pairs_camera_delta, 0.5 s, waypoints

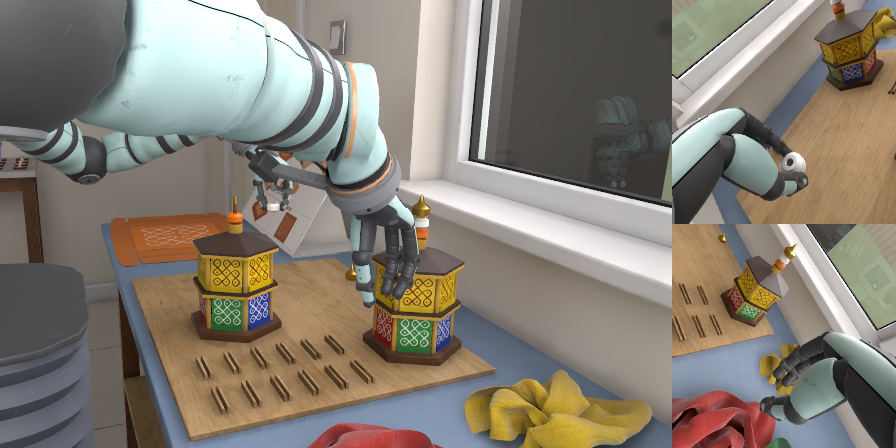R 44 65 586, -3 97 25, 65 -17 74, 23, tips 12 21 105, 18 57 105, 4 57 105. L -117 -36 1120, -3 100 0, -100 -3 -3, 11, tips 13 -22 104, 13 -54 105, 6 -38 53. Base. Camera 415, 3 -97 -25

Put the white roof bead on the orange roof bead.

R: position x=+0 y=+0 z=+0 grip=+1 thumb thumb_x=+0 thumb_y=+0 thumb_z=+0 index index_x=+0 index_y=+0 index_z=+0 middle middle_x=+0 middle_y=+0 middle_z=+0 | L: position x=-25 y=-31 z=-142 rotation rx=-0.6 ry=+1.3 rz=+0.6 grip=-11 thumb thumb_x=+2 thumb_y=-12 thumb_z=-3 index index_x=+2 index_y=+12 index_z=-4 middle middle_x=+0 middle_y=+0 middle_z=+0 | base forward=+0 left=+0 turn_left=+0.0
